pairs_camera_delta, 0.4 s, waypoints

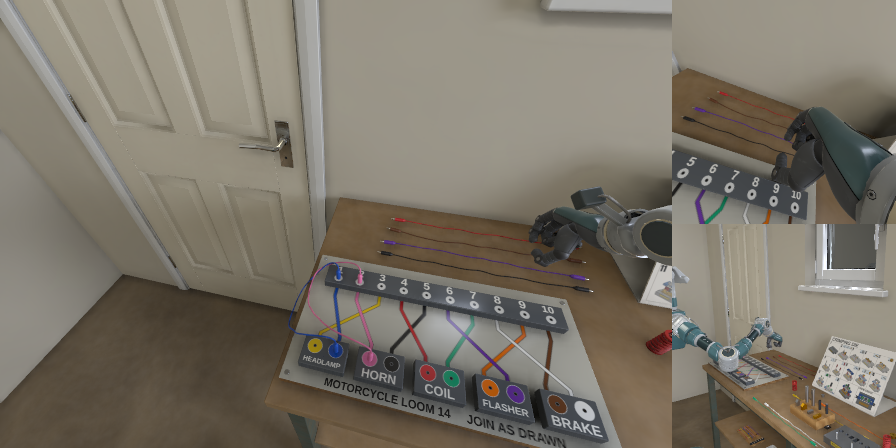R 371 49 552, -31 60 74, 31 -67 67, 11, tips 17 29 106, 17 66 108, 6 44 74, -10 40 66, -21 39 60. Base. Camera 1432, 0 -72 -69

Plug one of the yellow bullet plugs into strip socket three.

position x=+13 y=-4 z=+3 rotation rx=+2.1 ry=+2.2 rz=+8.6 grip=+1 thumb thumb_x=+0 thumb_y=+0 thumb_z=+0 index index_x=+0 index_y=+1 index_z=+1 middle middle_x=+0 middle_y=+0 middle_z=+0 ring ring_x=+0 ring_y=+0 ring_z=+0 little little_x=+0 little_y=+0 little_z=+0 | base forward=+0 left=+0 turn_left=+0.0
